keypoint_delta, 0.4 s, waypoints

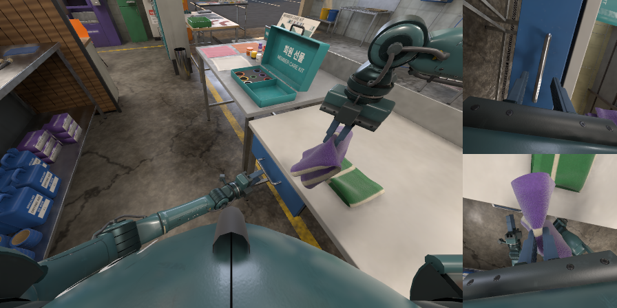R 255 278 298, 0 100 1, 72 1 -70, 12. L 117 573 389, 79 17 59, 17 -98 6, 40. Base. Head 0 48. Camera 1312, 0 74 67, 100 0 0

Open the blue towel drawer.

R500500500504500496496500504 L538506526500504499501495500 B500500500 E499500
